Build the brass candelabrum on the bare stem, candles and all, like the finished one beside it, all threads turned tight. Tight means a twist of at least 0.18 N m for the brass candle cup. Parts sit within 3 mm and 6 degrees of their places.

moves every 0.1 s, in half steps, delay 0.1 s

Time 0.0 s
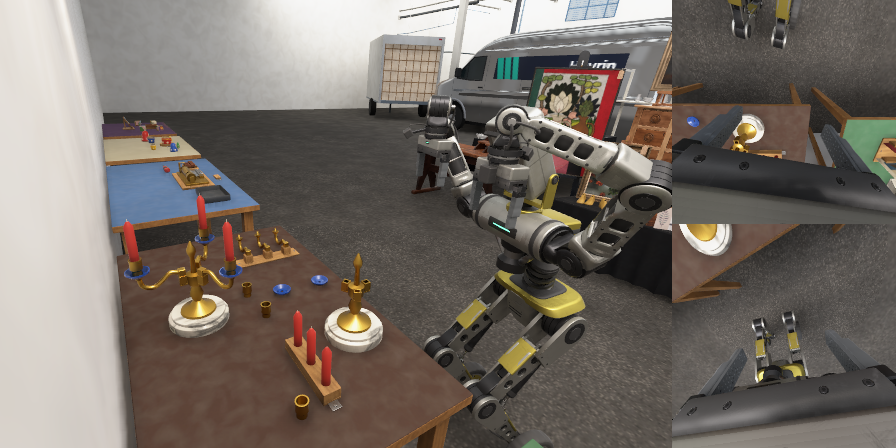C523 R576571523500600500468500595110e598540588 L593571446500600500532500405110e656542422

hold
R500496500 L500496500
R500488500e500488500 L500488500e500488500
R500478500e500476500 L500478500e500476500
R500468500e499466501 L500468500e501466499
R500458500e500460500 L500458500e500460500
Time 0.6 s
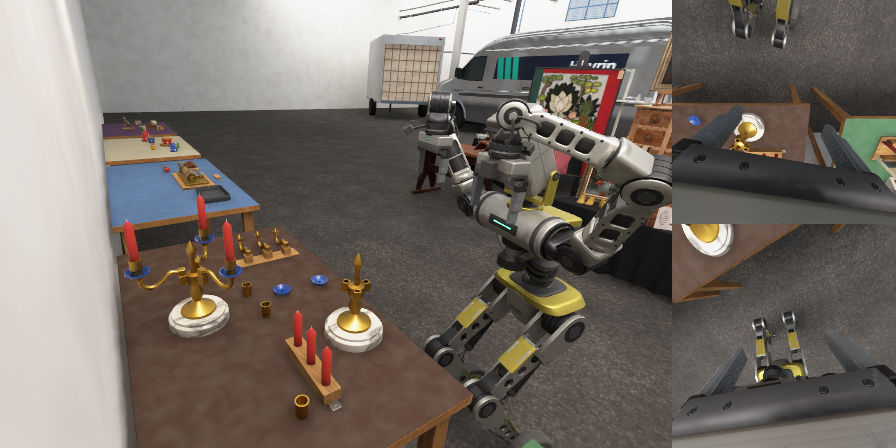C523 R576566523500600500468500595110e598535587 L593566446500600500532500405110e656538422

R500450500e500456497 L500450500e497456503
R500450500e501456499 L500452500e497456503
R500454500e501458499 L500454500e499458501
R500458500e500458500 L500456500e499458501
R500458500e500458500 L500458500e500458500
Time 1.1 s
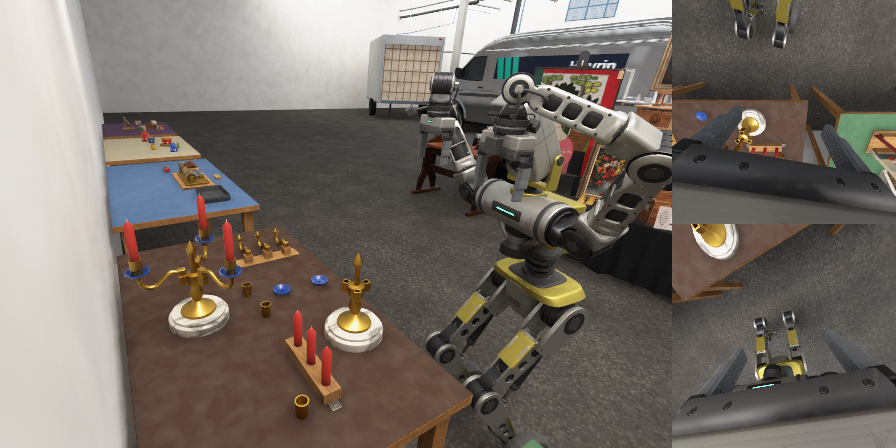C523 R576555523500600500468500595110e598526587 L593554446500600500532500405110e656529422

R500460500e500458500 L500462500e501458499
R500460500e500458500 L500460500e501460499
R500458500e500458500 L500458500e500458500
R500456500e500458500 L500456500e500458500
R500458500e500458500 L500458500e500458500
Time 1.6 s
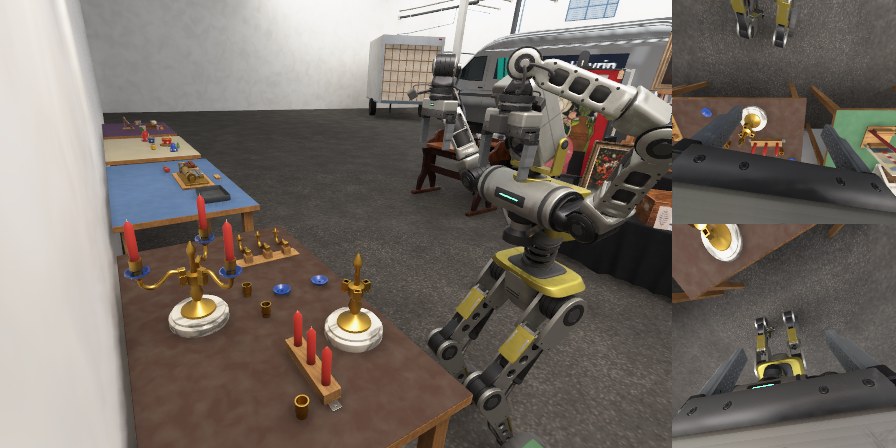C523 R576543523500600500468500595110e598514587 L593543446500600500532500405110e656517422

R500460500e500458500 L500458500e500458500
R500460500e500458500 L500460500e500458500
R500460500e500458500 L500460500e500458500
R500460500e500460500 L500460500e500458500
R500460500e500460500 L500460500e500460500
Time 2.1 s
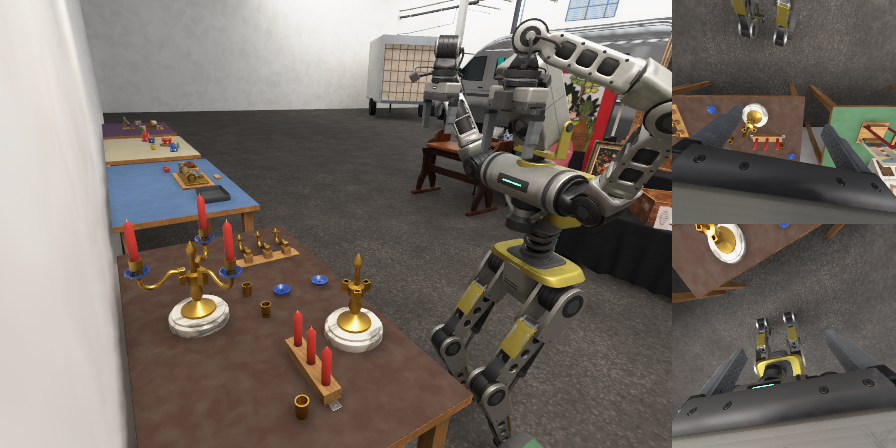C523 R576531523500600500468500595110e598501587 L594531446500600500532500405110e656503422

R500462500e499460501 L500462500e500460500
R500464500e499460501 L500464500e500460497
R500470500e499460504 L500470500e501462496
R500480500e499470504 L500480500e501472496
R500490500
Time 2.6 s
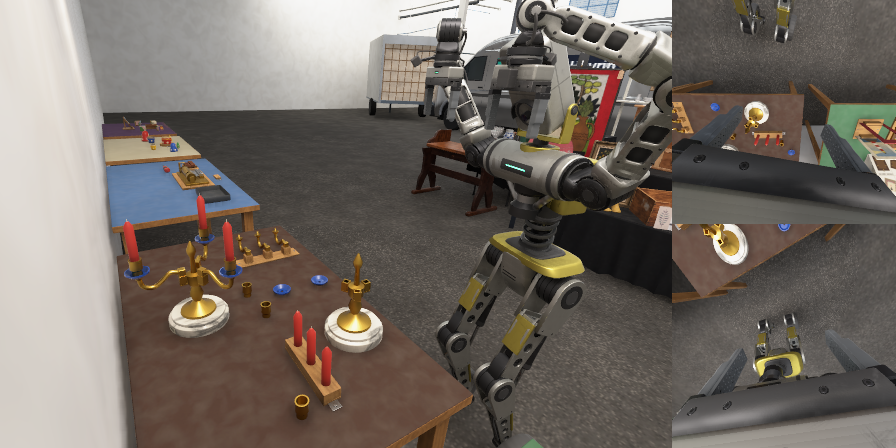C523 R576522523500600500468500595110e598491588 L594522446500600500532500405110e656493421

L500498500
hold
hold
hold
hold
L496504501
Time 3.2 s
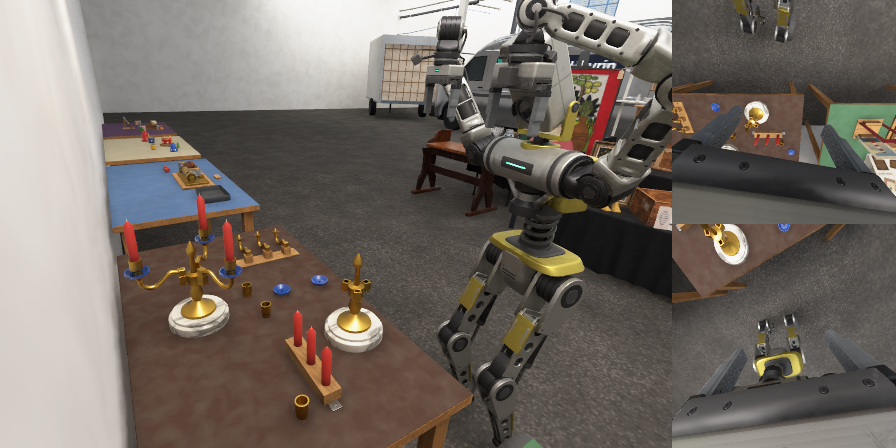C523 R576522523500600500468500595110e598490588 L594522446500600500532500405110e656493421

L486520503499498499500
L470544507496498499500e470512493
L459568513494498497500e453520488
L452586520494498497500e442528485
L449600529496498499500e435536484
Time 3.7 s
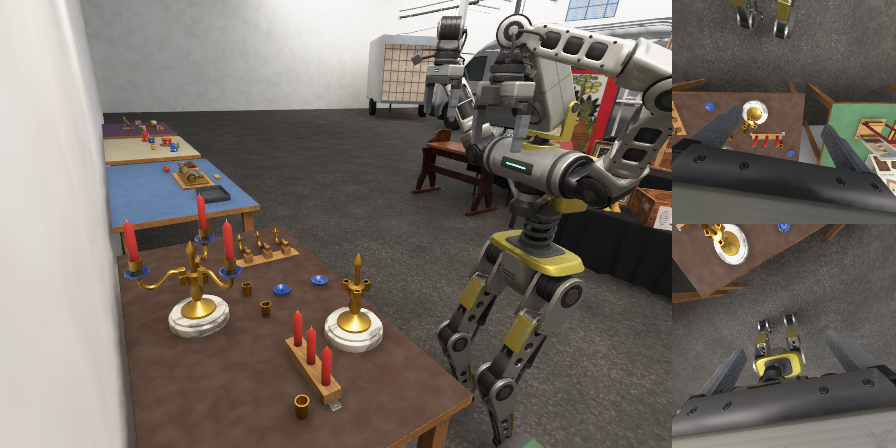C523 R576522523500600500468500595110e598490587 L585536449502600496533496406110e647497419

L454608536e433544482
L459610542e435548484
L469604546503502503500e442550485
L479590547506504503500e450550488
L488572541506504503500e462544491
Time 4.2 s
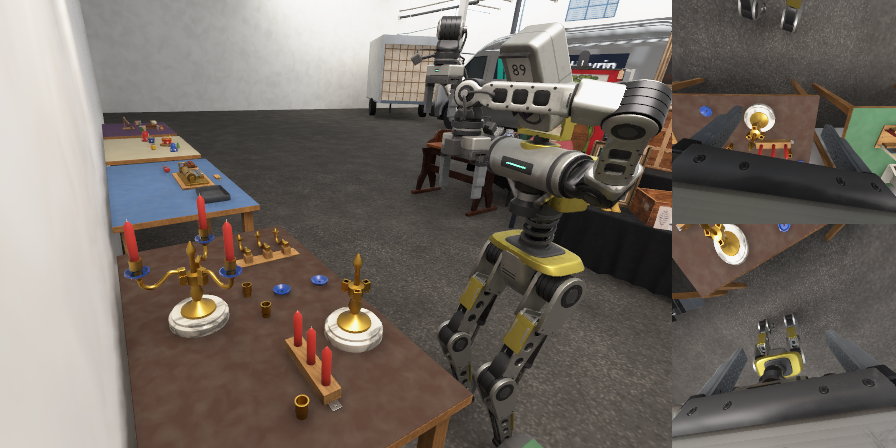C523 R576522523500600500468500595110e598490588 L576564460502600497533497406110e630510416

L492550531506502503500e474532492
L496528518e486520495
L499510507
L501502501501500501500
hold
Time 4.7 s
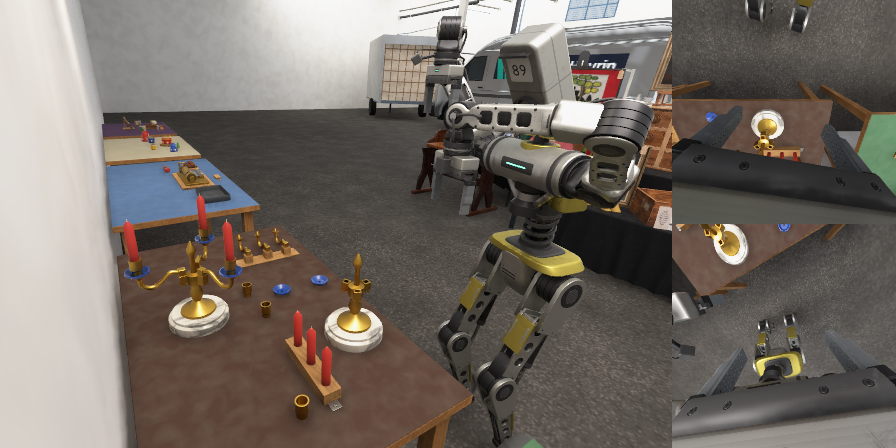C523 R576522523500600500468500595110e598490588 L575571465500600500532500405110e627515415

hold
B500500499
B502500493
B504500482
B507500468
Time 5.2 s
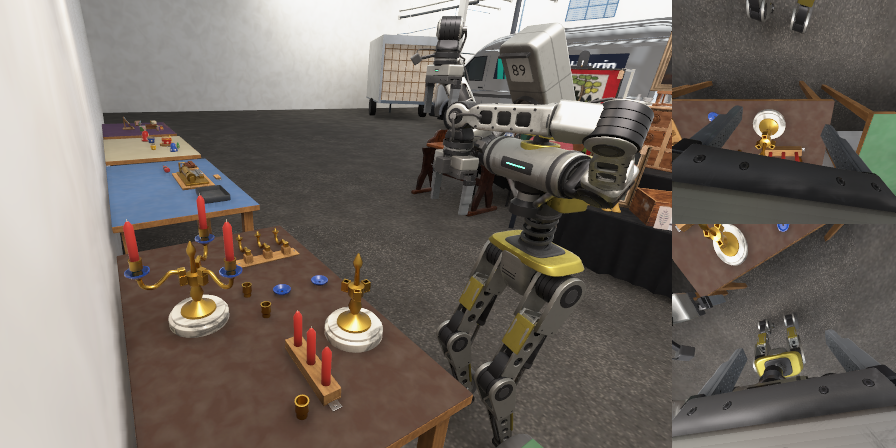C523 R576522524500600500470500596110e599490589 L573571466500600500530500405110e624515415

L497500503 B510500456
R500500503 B513499445
B515499437
L499500501 B517499430
B518499426
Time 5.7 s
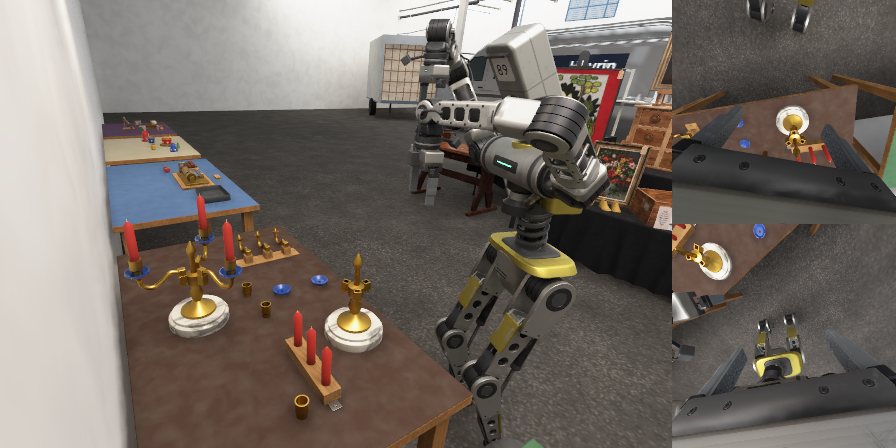C523 R572522541500600500491500600110e608490599 L556571485500600500509500400110e595515424

B518499424
B517499425
R501500501 B516499429
B515499435
R500500500 B514499443
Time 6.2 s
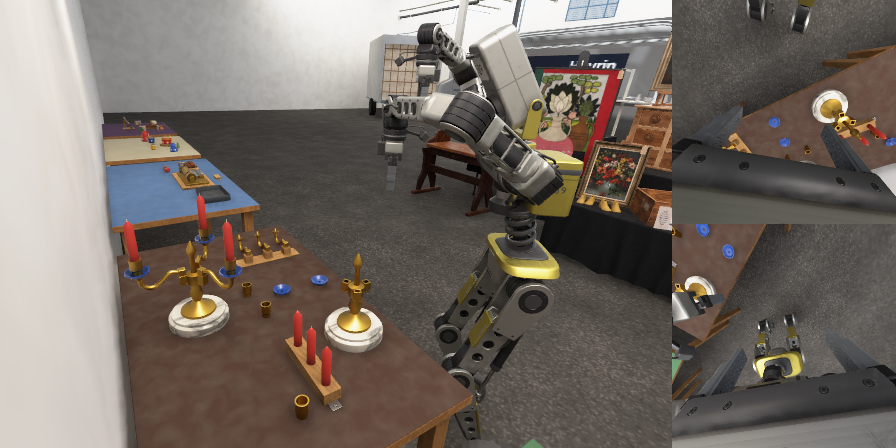C523 R572522561500600500516500599110e620490608 L543571511500600500484500401110e568515440

B511499453
B508499464
B505500477
R500500497 B503500490
L500500497 B505500504
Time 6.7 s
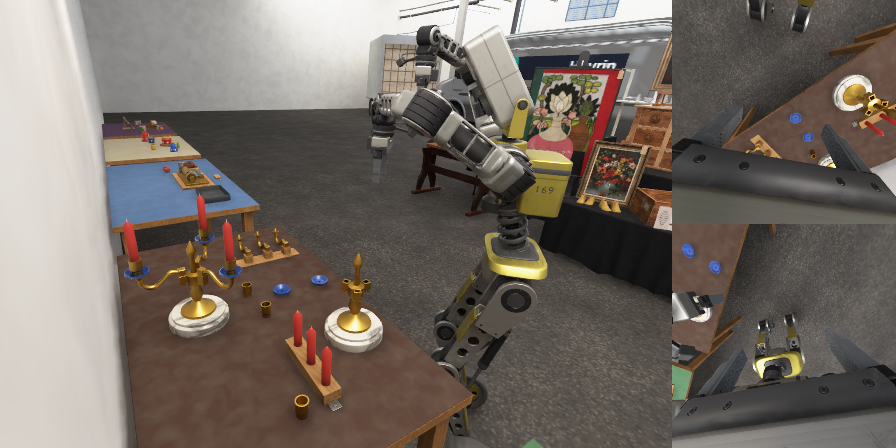C523 R574522573500600500530500595110e629490612 L538571527500600500470500405110e551515455

L500500497 B513500519
R497500500 B523501532
L494502497 B533502544
B542502555
R497500497 B548502564
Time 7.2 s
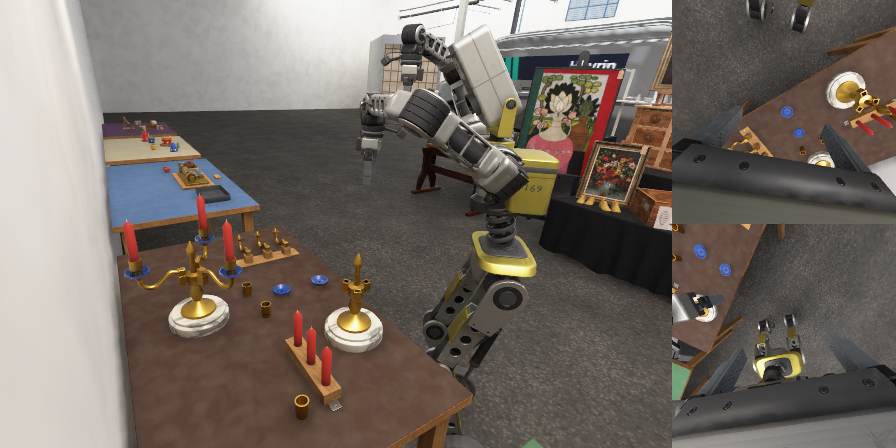C523 R554522566500600500517500599110e604490613 L525571516500600500483500401110e547515447

B552503570
B555504574
B556504575
B554504573
B550504568
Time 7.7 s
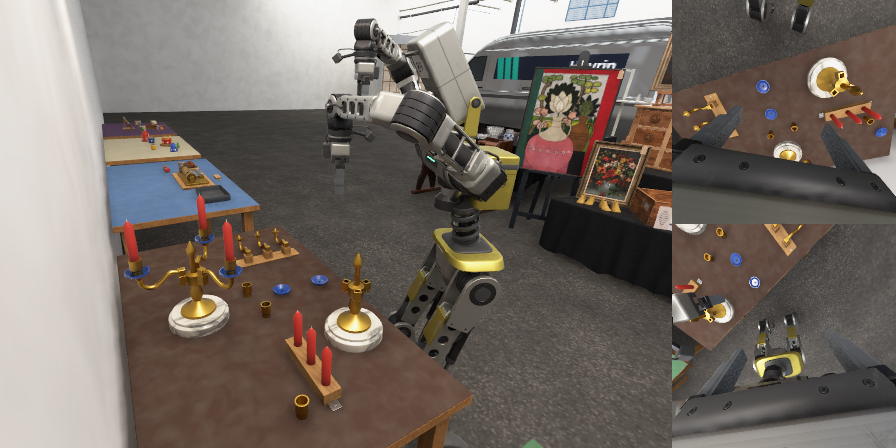C523 R515522546500600500490500599110e551490604 L501571489500600500510500401110e541515429

B545503561
B538502552
B530501541
B520501528
B510500514
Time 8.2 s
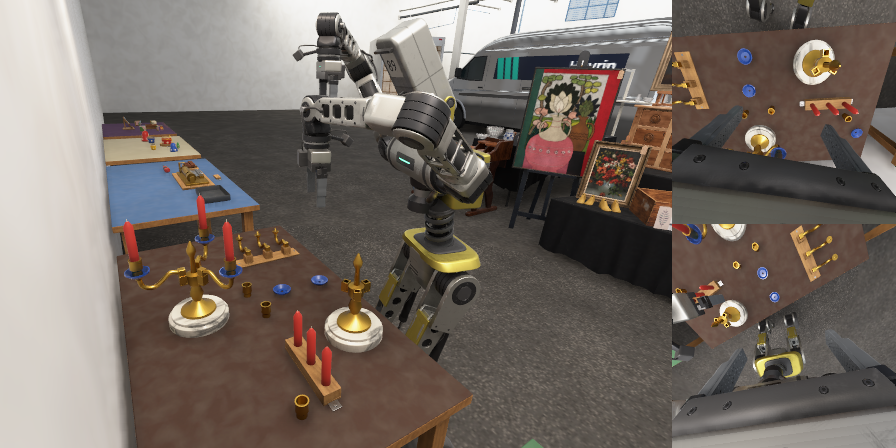C523 R494522526500600500472500596110e518490590 L490571468500600500528500404110e540515416

R504498504 L503498503
hold
L500500503
hold
hold
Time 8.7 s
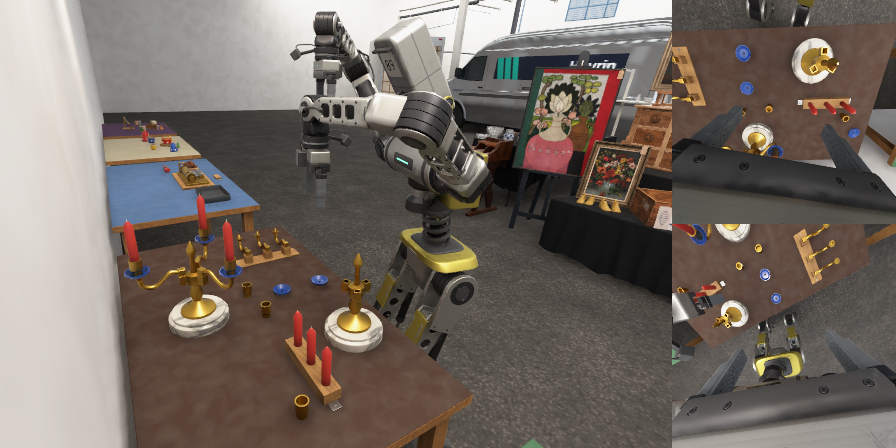C523 R494522526500600500472500596110e518490590 L490571468500600500529500404110e540515416

hold
R499502501500500500460 L500502503500500500466
R494518506500504500460 L500516511
R487538513501508499460 L502532521
R479562524500512497466 L500554537
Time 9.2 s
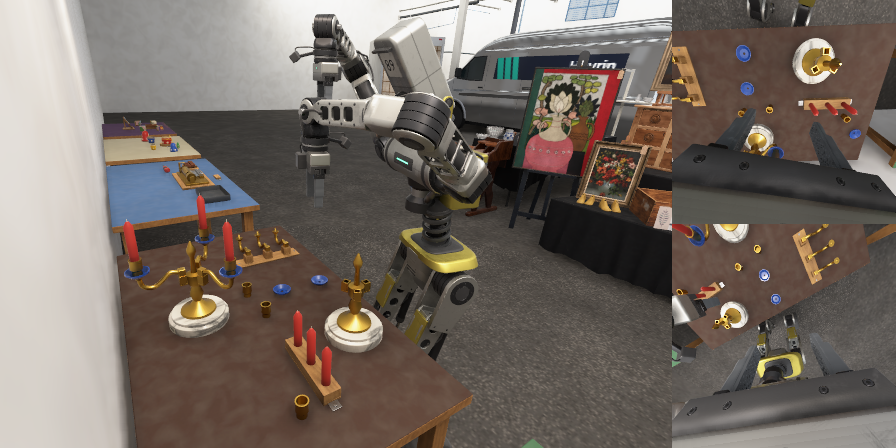C523 R493526528500600500474500597070e516492592 L490575471500600500529500404076e539516417

R472580531500518494500e468536541 L501570548
R468590536500524494500 L502580555
R468594536500526494500 L504582557e457520536
R471596536501530493500e467550540 L504584557e454522542
R471596536501532493500 L504584559e452528546
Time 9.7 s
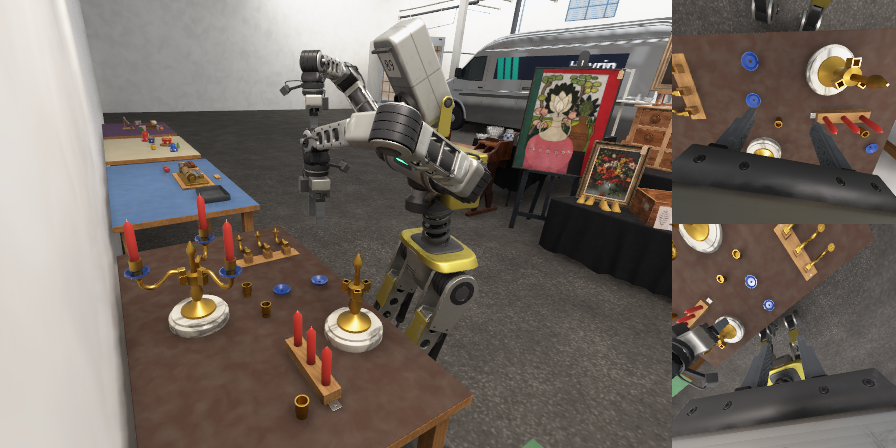C523 R485550537506600500496500600036e508503603 L491596485500600500529500404076e527521426

R466596534500534494500 L502586561e453534549
R468594536498536493500e472558537 L502584558e455536551
R469592534500536492500e472564537 L504584557e458540554
R469592534498536493500e479562533 L502584558e461544557
R469590531498536493500e483562531 L502584558e464550560
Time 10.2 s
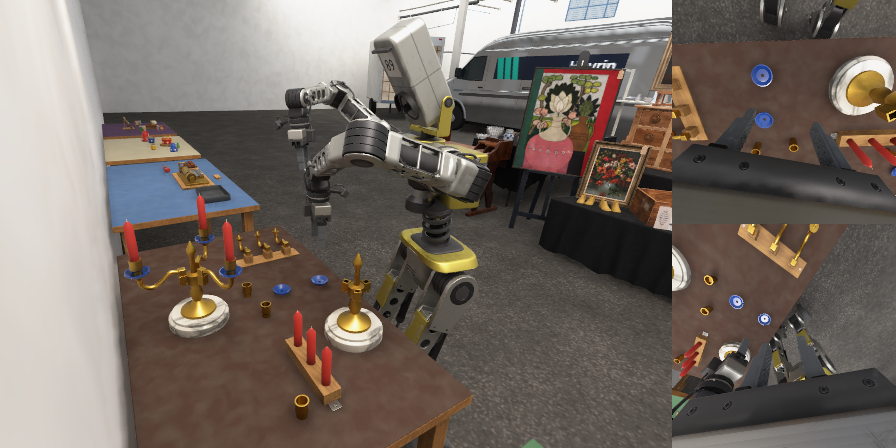C523 R477573545512599497526500597036e503515611 L492617499500600500529500404076e517529437

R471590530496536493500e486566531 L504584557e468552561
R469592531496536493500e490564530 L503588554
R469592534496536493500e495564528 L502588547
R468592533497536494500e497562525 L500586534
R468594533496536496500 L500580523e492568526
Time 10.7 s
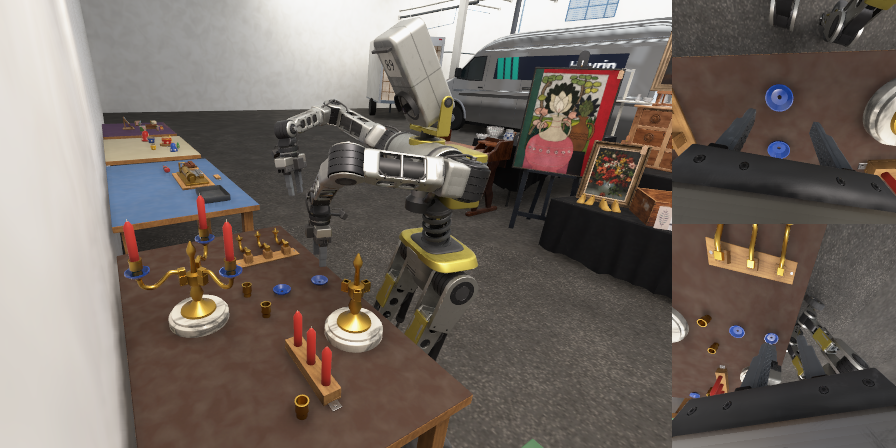C523 R469598554517598488557500582036e499532619 L493640513500600500529500404076e509544454

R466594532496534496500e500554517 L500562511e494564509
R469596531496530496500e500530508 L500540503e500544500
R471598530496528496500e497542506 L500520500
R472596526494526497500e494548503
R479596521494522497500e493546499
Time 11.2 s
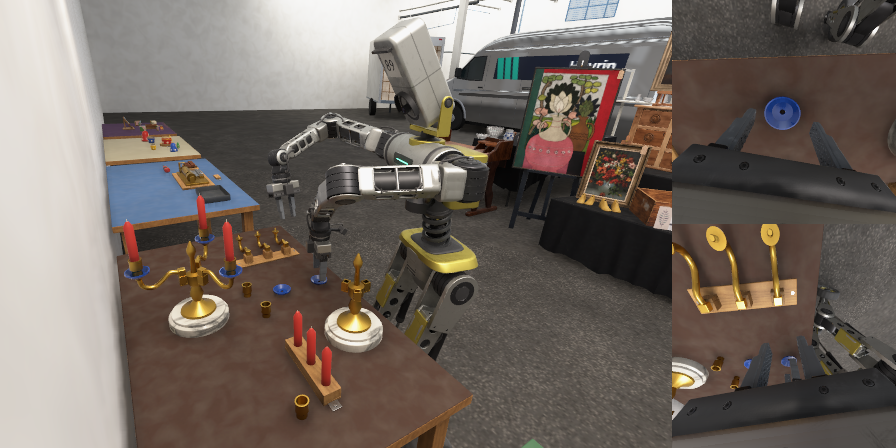C523 R460627563517596479580500560036e499548623 L493653515500600500529500404076e508557458

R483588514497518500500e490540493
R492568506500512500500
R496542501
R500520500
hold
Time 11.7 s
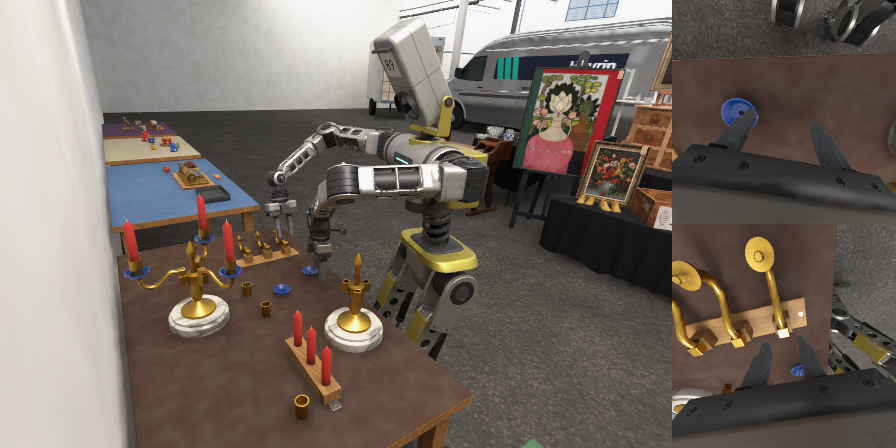C523 R458643565515596476585500553036e496554621 L493652515500600500529500404076e508557458

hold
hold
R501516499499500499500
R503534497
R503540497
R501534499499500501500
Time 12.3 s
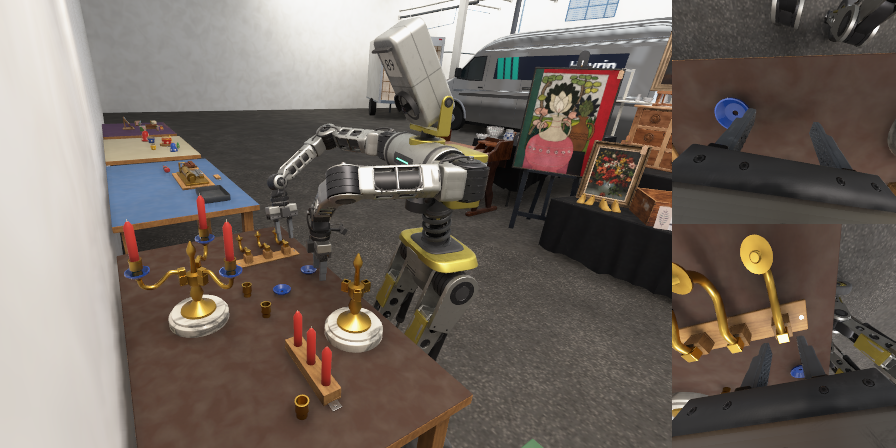C523 R458648565516596475585500553036e495557619 L493652515500600500529500404076e508557457

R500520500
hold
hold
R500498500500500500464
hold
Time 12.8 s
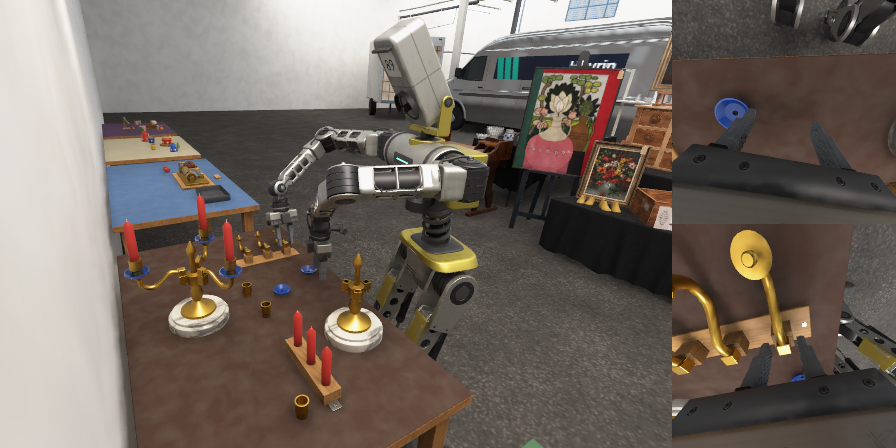C523 R458651565515596475585500553035e495558619 L493652515500600500529500404076e508557457

R500500500
hold
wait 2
R500494500504502501500 L492494511
R500488500506502503500 L482486527e499514518
R500480500 L472478546e500520525
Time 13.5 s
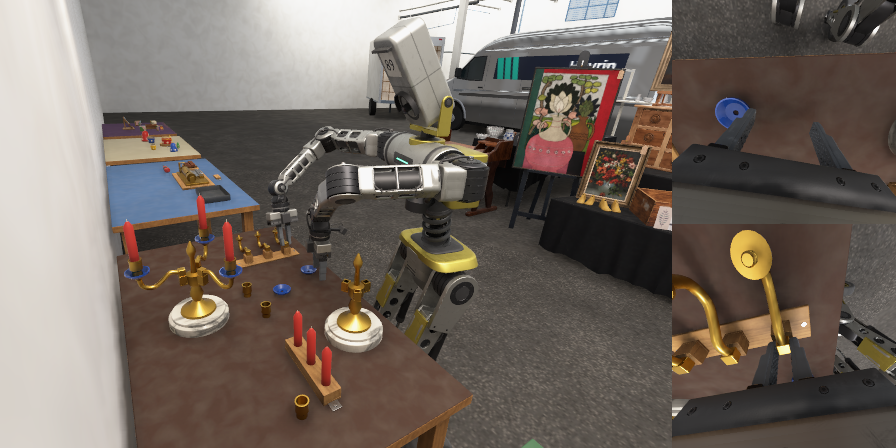C523 R458650565515596476585500552018e495557619 L491652517500600500529500404076e508558459

R500474500501498501500 L468474556e499520541
R500470500 L468474556e501510545
R500468500 L472482548e503516540
R500460506 L479504533500500500500e506530531
R500456514 L487526519e506536525
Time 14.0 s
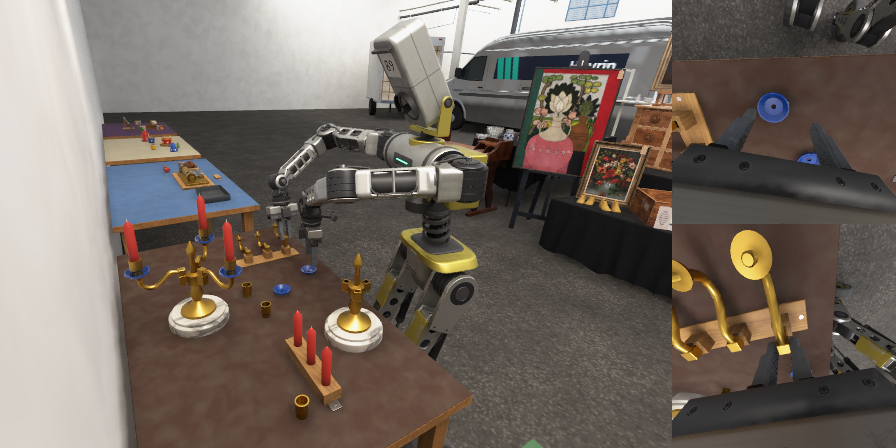C523 R459643565514596477585500553018e497554621 L484646530500600500529500404076e509564470

R498460537 L493532510e507536513
R497470564499500499500 L497528503e506534506
R495480588 L500516500e504522499
R494488600499500499500 L500506500
R496492599499500499500
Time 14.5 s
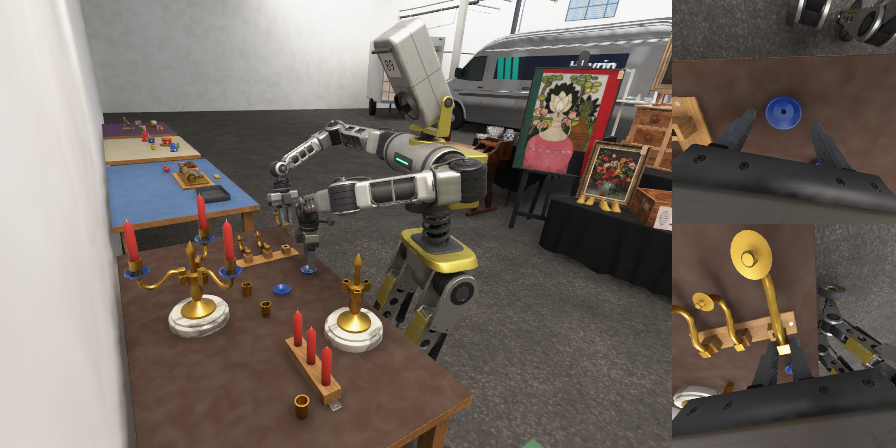C523 R458635581514596476585500552018e507553630 L483652532500600500529500404076e510571471

R497494592
R497494569
R498496545500500500500
R499498521
hold
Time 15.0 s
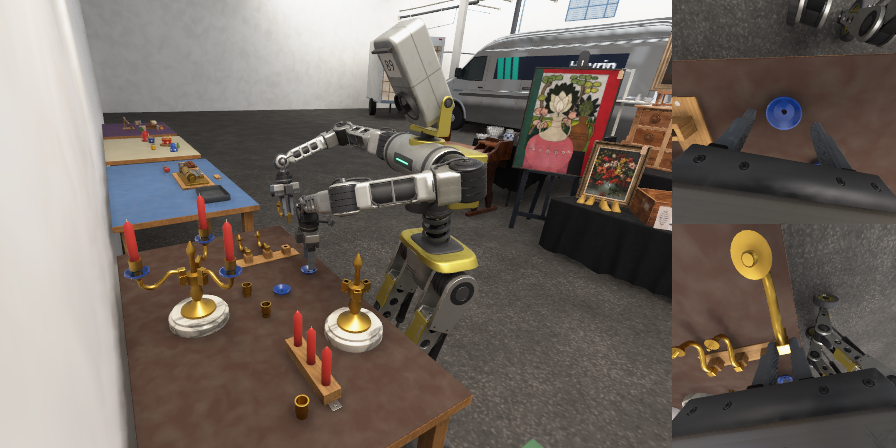C523 R457634600515596475585501552018e513554634 L483653532500600500529500404076e510571471

hold
R499498499 L501518499
L501536499
L500540500
L500532500
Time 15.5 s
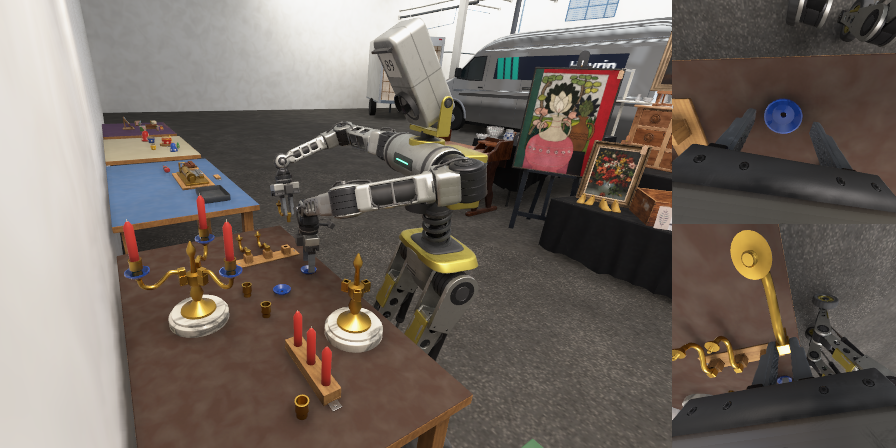C523 R457634600515596475585500552018e513554634 L483657532500600500529500404076e512575473

L500518500
L500506500
hold
L501500501500500500475
hold
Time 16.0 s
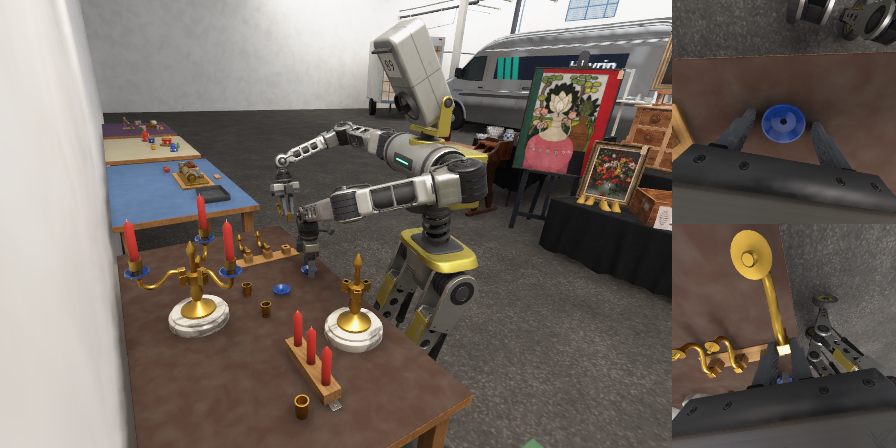C523 R457634600515596475585500552018e513554634 L483661532500600500529500404076e512576473

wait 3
L500500500500500500494
hold
hold
R507494482 L501478496
R514488460500498500500 L503456489
R522478438501496501500 L508440463
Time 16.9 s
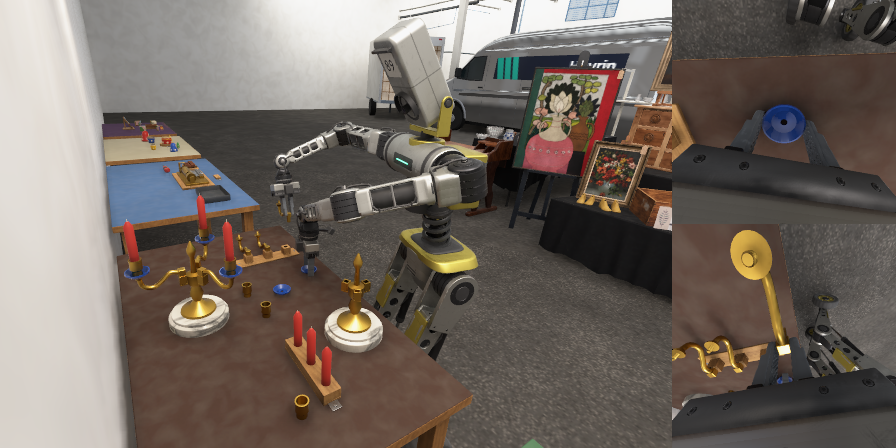C523 R458633597515596475585500553018e513554634 L483658532500600500529500404055e511573471

R529474422501494501500 L516432438
R533472412500494500500 L520432419
R536470406500492500500 L523436411
R534470405500492500500 L526442405
R536470403500490500500 L527444403
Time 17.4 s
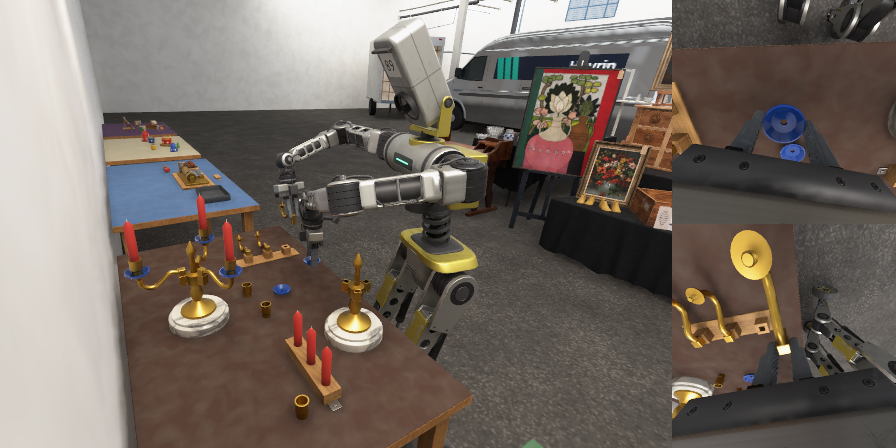C523 R466626575516596476582500558018e509553632 L487640513500600500529500404055e511561446

R536470403500490500500e459468465 L527446403
R537470405500490500500 L526448402
R536468406500490500500 L526448402e548456410
R537470405500488500500 L526448402e557456413
R534470405501488501500 L526448402e565464416
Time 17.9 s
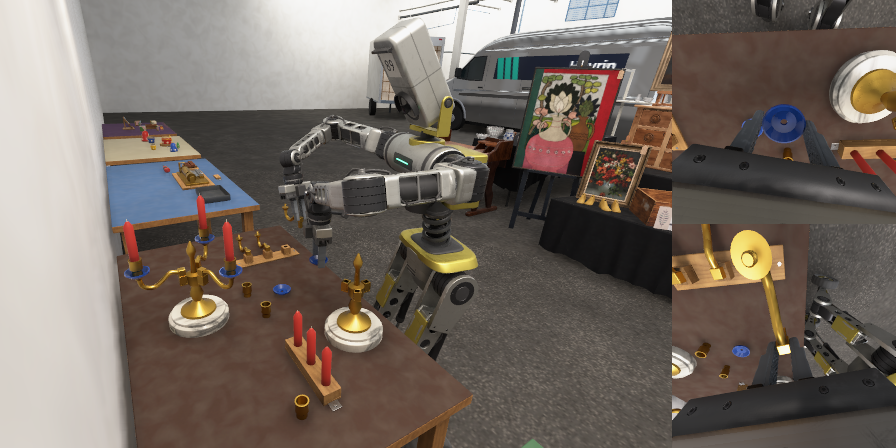C523 R475619551518596478577500564018e499547623 L494627489500600500529500404055e519552425

R534470405501488501500 L526448402e571470424
R536470403500488500500 L526448402e580474427
R537470405500488500500 L526448405e585476432
R536470406499488501500 L526448405e587480442
R536470406499488501500 L526448405e591484449
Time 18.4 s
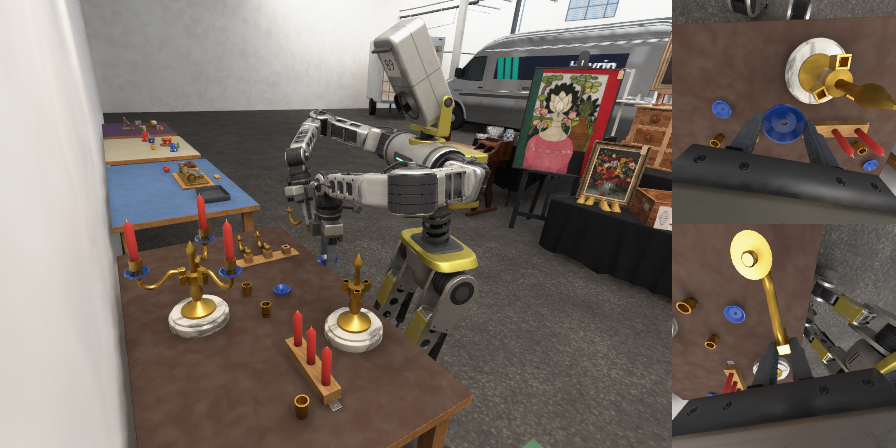C523 R485611522521596481568500574018e484539599 L501612460500600500529500404055e544543401

R534470405500488500500 L526448405e593490456
R534470405500490500500 L527448403e590496465
R536470403499490501500 L524448404e586500472
R537470405500488503500 L524448404e582502479
R534470405501488501500 L524448404
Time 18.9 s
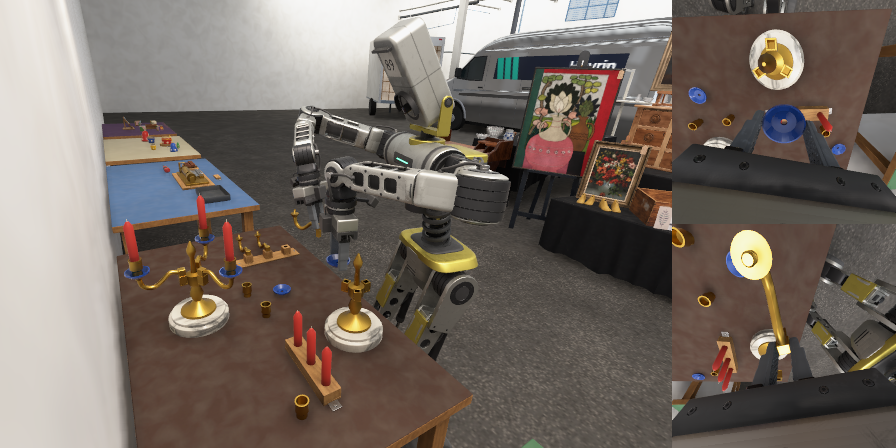C523 R495603496522596483560500580018e479534573 L508597434500600500529500404055e568542391

R534472405500490500500 L526448402
R537478405499492501500 L526448405
R540486405499492501500 L526448405
R541504406500492500500 L524446404
R543524413500492500500 L524448404
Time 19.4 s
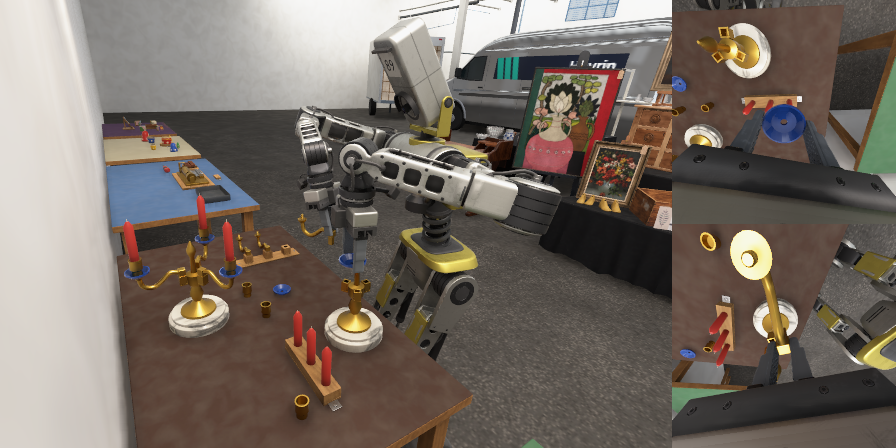C523 R503597473523596485553500585018e482534552 L514585411500600501529501404055e581544390

R539544432499494501500e527522426 L522452412
R531558454499496501500 L520458425
R518554479 L516466440
R507540493 L511476455
R500520500 L505488477
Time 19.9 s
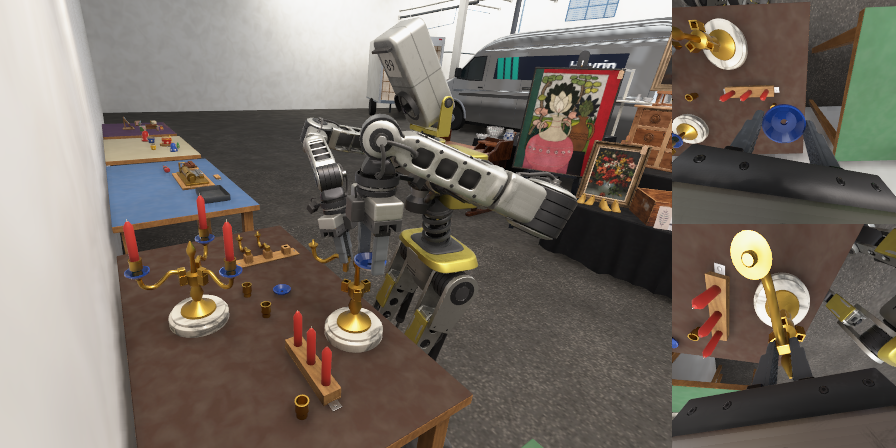C523 R513610457524596487548500588018e488542533 L520572387500600500529500404055e586545390

R499506501 L501496493
hold
R499498501501498501500
hold
R500498500
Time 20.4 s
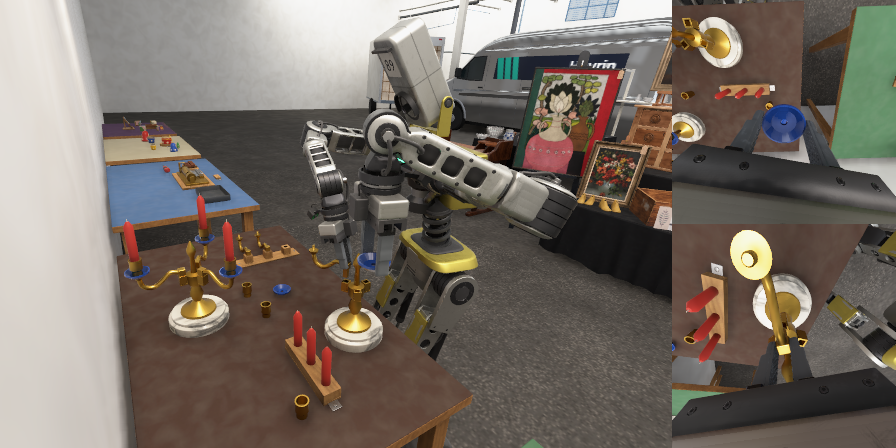C523 R513612457524596487548500588018e488542533 L520571385500600500529500404055e586544390

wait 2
R500502500
R503506500
R503510500
R503510500
R501510501
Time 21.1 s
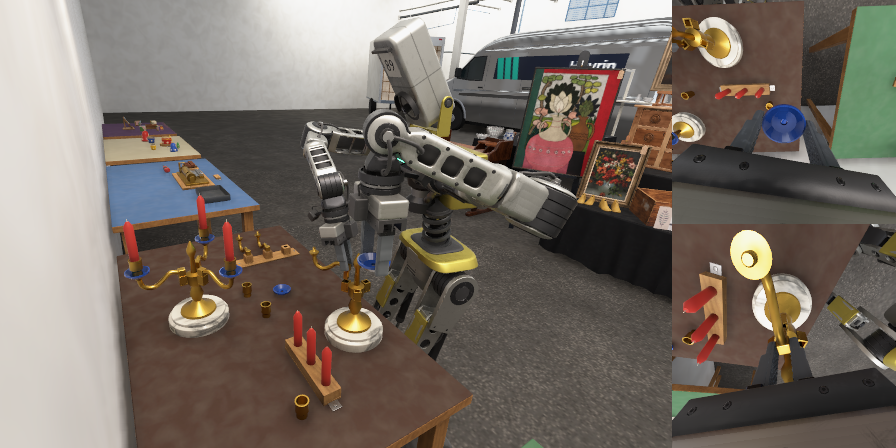C523 R513614456524596487548500588018e488543533 L520571385500600500529500404055e586544390

R500510500
R500510500
R500510500
R500510500
R500510500
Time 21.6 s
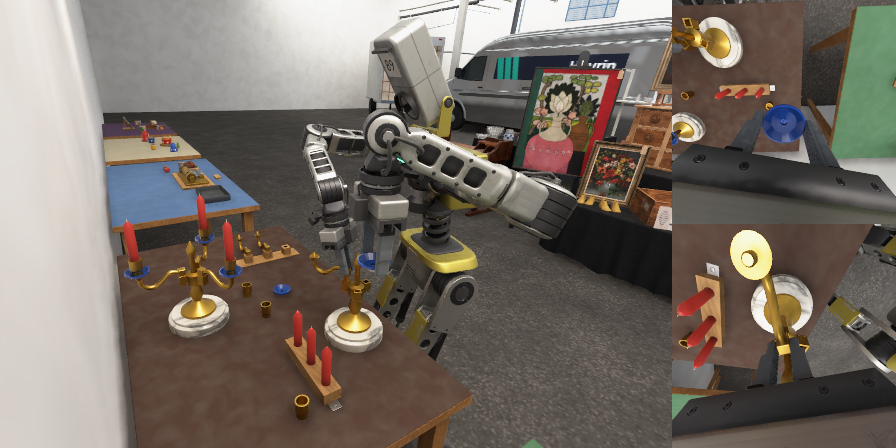C523 R513617457524596487548500588018e488545532 L520571385500600500529500404055e586544390

R500510500
R500510500
R500510500
R500512500
R500512500
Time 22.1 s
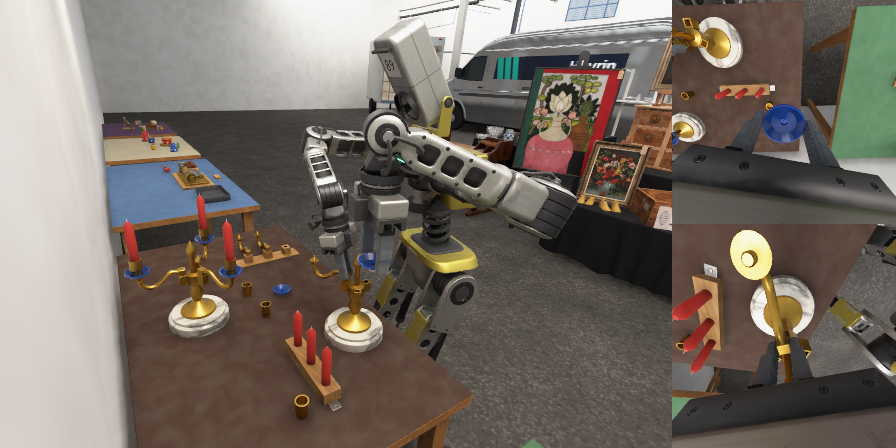C523 R513620456524596487548500588018e488547532 L520571385500600500529500404055e586544390

R499510501
R499506501
hold
hold
R500498500
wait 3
R500500500500500500514
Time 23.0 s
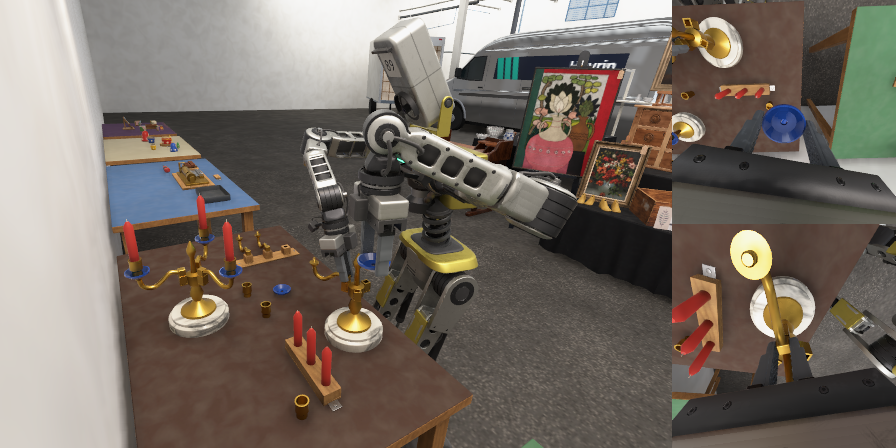C523 R513621456524596487548500588018e488548532 L520571385500600500529500404055e586544390

hold
hold
hold
hold
R496488501
R492470506500502500500
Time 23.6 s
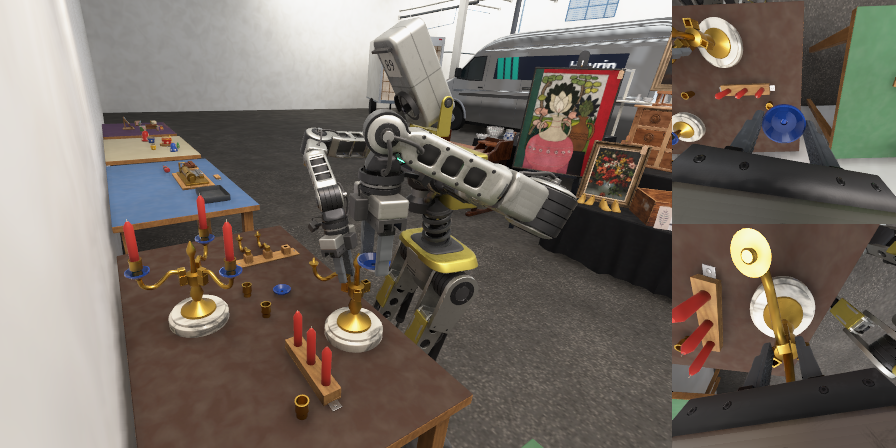C523 R513620456524596487548500588032e488547532 L520571385500600500529500404055e586544390

R488462521499510501500
R486462537500522503505
R477474561504540504500
R469490587507556507500
R464504602507570507500
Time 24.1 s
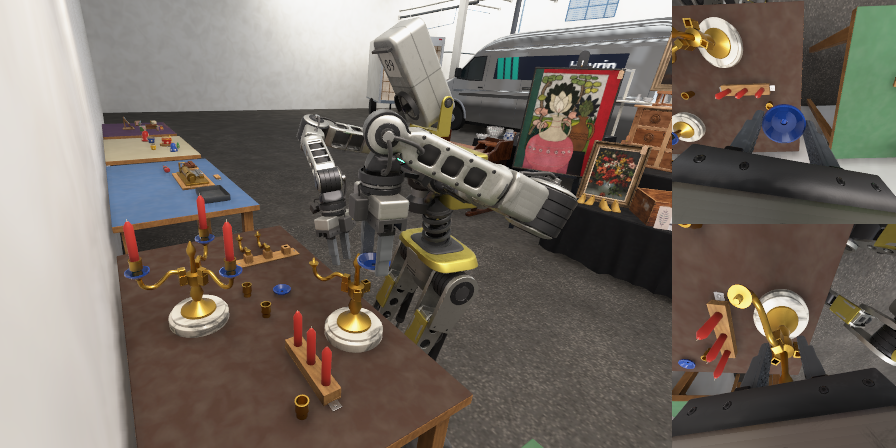C523 R508613470516597484570501571037e483536545 L520571385500600500529500404055e586544390

R463512607510580507500e497438575
R463516607513588504500e506442562
R462518605514592503500e509450554
R459518602516596501500e509462548
R457518598516596498500e509470545
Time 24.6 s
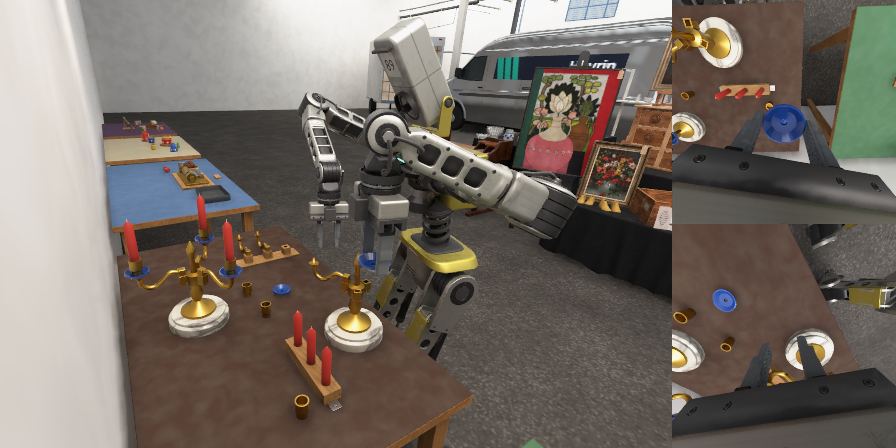C523 R497617498500599489600500497037e484522563 L520571386500600500529500404055e586544390

R456518591516596496500e503486545
R453518585515596493500e488522567
R449518581514596491500e478554588
R444518580511596489500e484564594
R440518576510596487500e494560589
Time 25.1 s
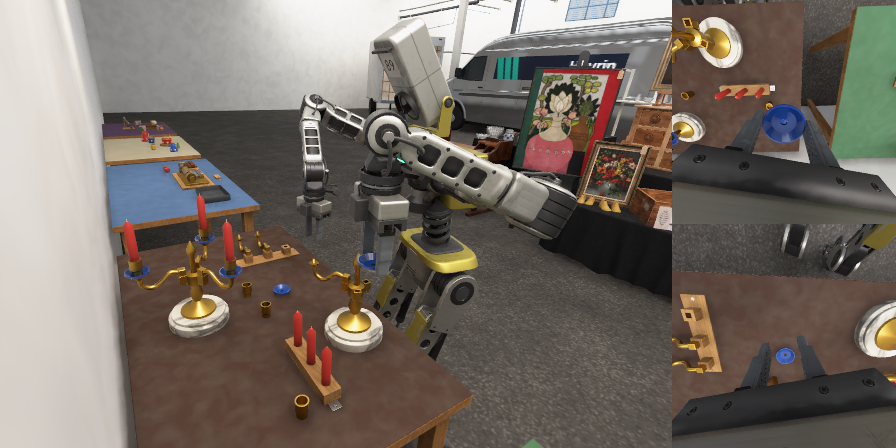C523 R484621522503600501560499420037e482529583 L520571386500600500529500404055e586544390

R439518571508596486500e502560583
R433518566505596486500e509548573
R427518563503594486500
R420518562500592486500
R416522560496590487500
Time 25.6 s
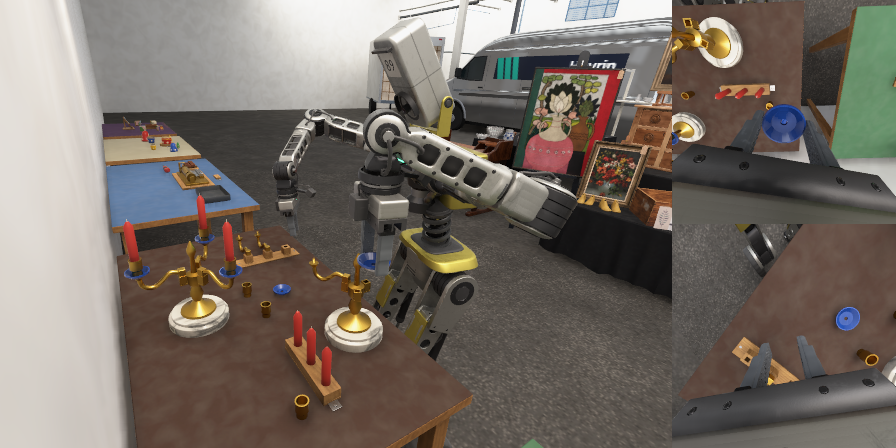C523 R468626538516599497483500401037e484540599 L520571386500600500529500404055e586544390

R414528559494586489500e513546541
R414534556493578490500
R426546550494566492500
R438556540494554494500
R461554523496536499500
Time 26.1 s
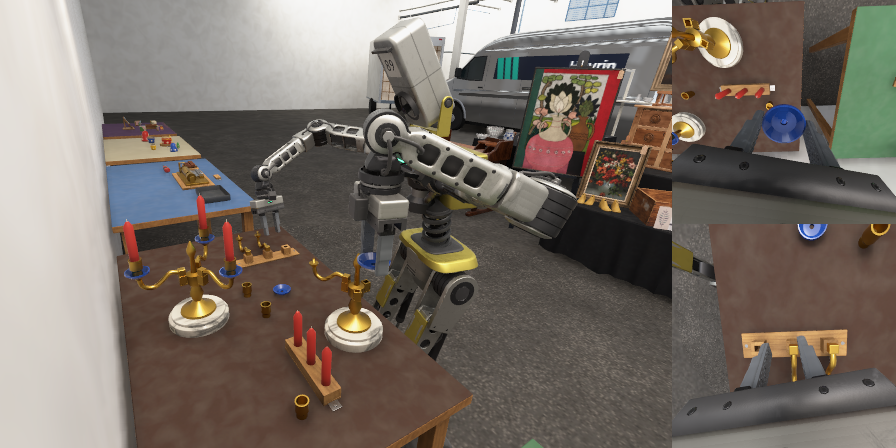C523 R445637554517596477419500441037e486553607 L520571385500600500529500404055e586544390

R483544509499518501500
R496524501
R500510500
hold
hold
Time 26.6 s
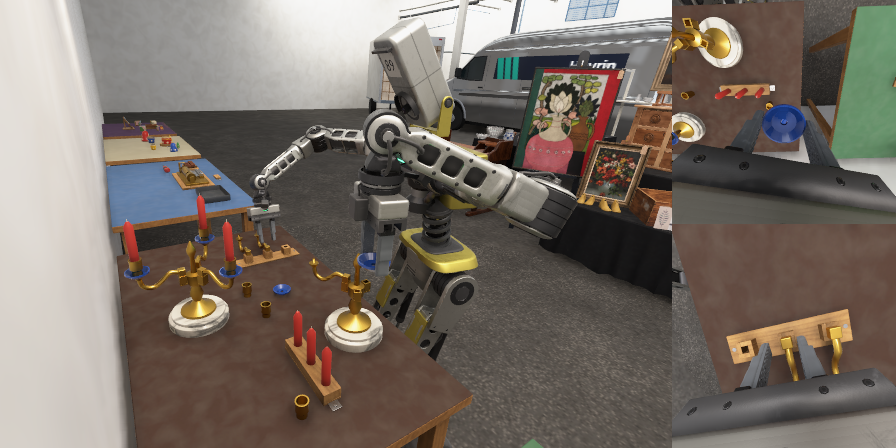C523 R443644556515596475415499448037e486556606 L520571386500600500529500404055e586544390

hold
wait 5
R497516500
R496532499500500497500
R497538500
R497534500500500500500
